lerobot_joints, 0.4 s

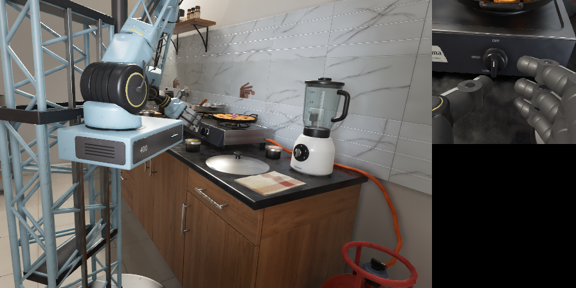R joints -84 35 26 128 74 -61 62, 76 637 940, 58 58 -58, 71 -71 0, 27, tips 0 -26 176, 30 24 178, 0 24 178, -30 24 178. Torso joints 480. Base. Camera 506 -667 1157, -22 95 -23, 97 24 7
{"j1.pos": -84.2, "j2.pos": 35.2, "j3.pos": 26.3, "j4.pos": 128.2, "j5.pos": 73.7, "j6.pos": -61.1, "j7.pos": 62.1, "grip.pos": 18, "thumb_x.pos": 0.0, "thumb_y.pos": -26.1, "thumb_z.pos": 175.7, "index_x.pos": 30.3, "index_y.pos": 24.3, "index_z.pos": 177.8, "middle_x.pos": 0.0, "middle_y.pos": 24.0, "middle_z.pos": 178.0, "ring_x.pos": -30.3, "ring_y.pos": 24.0, "ring_z.pos": 178.1, "t1.pos": 479.9, "forward.pos": 0.0, "left.pos": 0.0, "turn_left.pos": 0.0}

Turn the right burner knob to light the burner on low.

{"j1.pos": -85.3, "j2.pos": 38.6, "j3.pos": 26.0, "j4.pos": 125.9, "j5.pos": 72.7, "j6.pos": -62.3, "j7.pos": 63.1, "grip.pos": 18, "thumb_x.pos": 0.0, "thumb_y.pos": -26.7, "thumb_z.pos": 175.1, "index_x.pos": 30.3, "index_y.pos": 24.0, "index_z.pos": 177.7, "middle_x.pos": 0.0, "middle_y.pos": 24.3, "middle_z.pos": 178.1, "ring_x.pos": -30.3, "ring_y.pos": 24.3, "ring_z.pos": 178.2, "t1.pos": 480.0, "forward.pos": 0.0, "left.pos": 0.0, "turn_left.pos": 0.0}
